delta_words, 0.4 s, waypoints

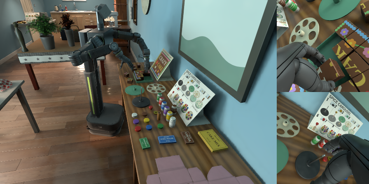R -90 518 1213, 0 100 0, 99 0 -15, 81, tips 13 -10 103, 18 89 104, 3 90 105, -11 90 102, -24 88 86. L 90 713 1609, -6 97 24, -22 -25 94, 34, tips 13 -16 104, 20 -62 105, 5 -62 105, -8 -35 48, -18 -35 43. Base. Camera 806, 1 53 85, 100 -2 0

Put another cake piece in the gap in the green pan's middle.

R right 0 tipaway 0t500500500 L down 33 away 1 tipaway 0 close 15t501493499i499504500m500504499r500500500l500500500 B500500500
